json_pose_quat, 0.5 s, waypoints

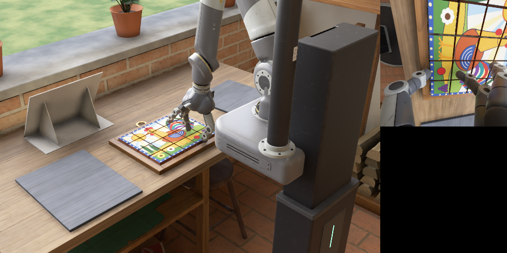R 430 -26 51, 14 0 -99, 99 3 14, 59, tips 0 -43 176, 30 109 168, 0 40 178, -30 109 169. Base. Camera -649 971 906, 65 -58 -49, -67 -74 -2
{"arm": {"position": [0.430, -0.026, 0.051], "rotation": [0.048, 0.693, 0.718, 0.049], "gripper": 0.059, "thumb": [0.000, -0.043, 0.176], "index": [0.030, 0.109, 0.168], "middle": [0.000, 0.040, 0.178], "ring": [-0.030, 0.109, 0.169]}, "base": [0.000, 0.000, 0.000]}

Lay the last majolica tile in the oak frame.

{"arm": {"position": [0.438, -0.020, 0.072], "rotation": [0.018, 0.694, 0.719, 0.017], "gripper": 0.095, "thumb": [0.000, -0.061, 0.176], "index": [0.030, 0.123, 0.158], "middle": [0.000, 0.058, 0.178], "ring": [-0.030, 0.123, 0.157]}}
